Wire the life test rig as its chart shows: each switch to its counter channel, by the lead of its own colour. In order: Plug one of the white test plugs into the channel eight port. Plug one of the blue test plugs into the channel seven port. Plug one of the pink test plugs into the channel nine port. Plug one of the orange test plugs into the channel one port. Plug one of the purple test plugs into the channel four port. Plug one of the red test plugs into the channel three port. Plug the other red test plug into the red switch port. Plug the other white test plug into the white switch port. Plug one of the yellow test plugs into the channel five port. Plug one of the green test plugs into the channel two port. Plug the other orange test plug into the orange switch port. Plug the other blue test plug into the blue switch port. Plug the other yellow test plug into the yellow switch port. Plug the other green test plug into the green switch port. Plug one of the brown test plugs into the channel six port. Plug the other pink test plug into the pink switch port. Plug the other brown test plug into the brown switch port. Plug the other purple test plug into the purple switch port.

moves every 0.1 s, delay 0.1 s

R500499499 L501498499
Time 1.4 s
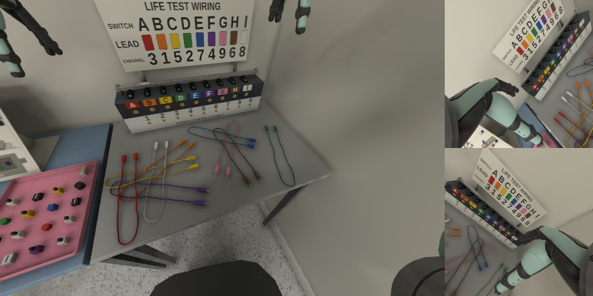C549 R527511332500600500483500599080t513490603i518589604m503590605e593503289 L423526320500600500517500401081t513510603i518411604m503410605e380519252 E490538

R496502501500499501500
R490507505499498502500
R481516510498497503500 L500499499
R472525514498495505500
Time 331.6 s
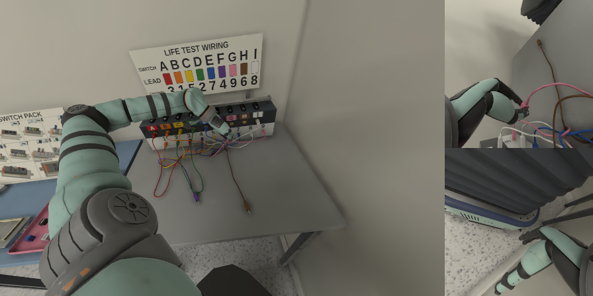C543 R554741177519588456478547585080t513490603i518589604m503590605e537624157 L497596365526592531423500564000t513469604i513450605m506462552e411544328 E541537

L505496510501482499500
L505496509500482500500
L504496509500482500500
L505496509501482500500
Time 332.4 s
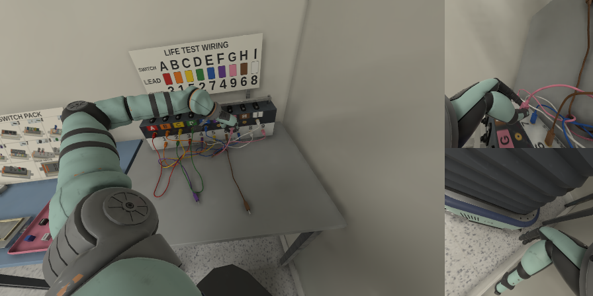C543 R554741177519588456478547585080t513490603i518589604m503590605e537624157 L500594376506591540401500515001t513469604i513450605m506462552e412542329 E541537

L504499512501486499500
L502502512501489499500
L501505510501493500500
L500506508500496500500
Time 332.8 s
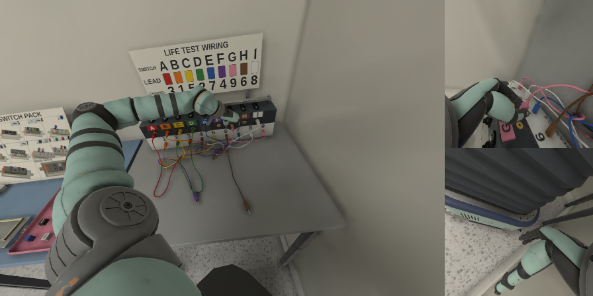C543 R554741177519588456478547585080t513490603i518589604m503590605e537624157 L501595382499591541400500496001t513469604i513450605m506462552e414545331 E541537

L499504505
L499502502
L500500500
hold
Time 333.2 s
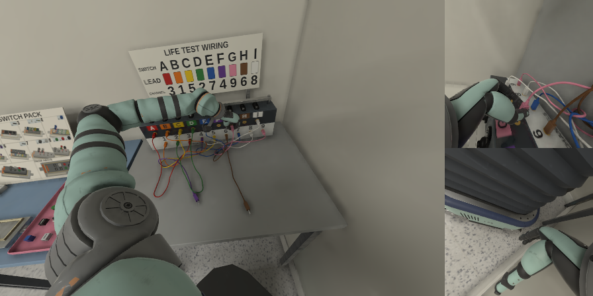C543 R554741177519588456478547585080t513490603i518589604m503590605e537624157 L501598384498591541400500493001t513469604i513450605m506462552e416547332 E541537

hold
L500498499
Lt502486495i503514494
L500498501499500500500t502485494i503515494
L500498503497500500500
L501498502497500500500
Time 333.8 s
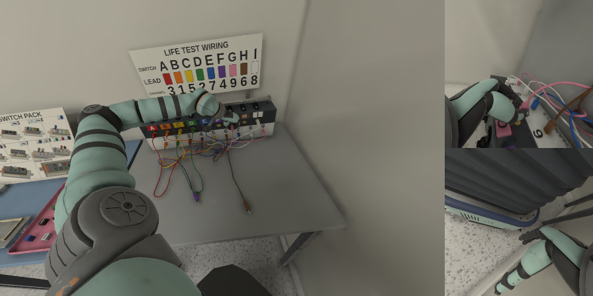C543 R554741177519588456478547585080t513490603i518589604m503590605e537624157 L501598384498592540400500493001t513469604i514450605m506462552e416547332 E541537

L501498502498500500500
L500497502
L499498502
L499498502500500500500
